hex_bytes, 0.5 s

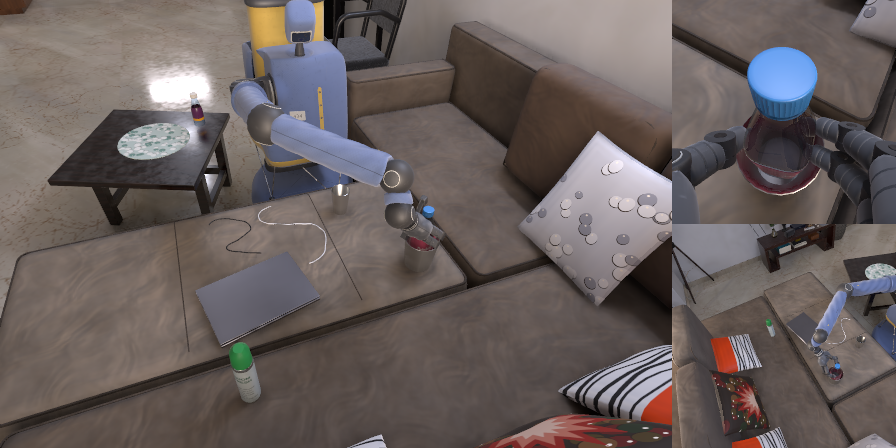R 287 878 913, 43 74 52, 76 1 -65, 62, tips 0 -47 177, 15 39 178, -15 36 178. Camera 1018, 1 68 73, 100 -1 0

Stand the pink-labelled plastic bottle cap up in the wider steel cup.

7D580182E800800800B16800800800800800800800800800
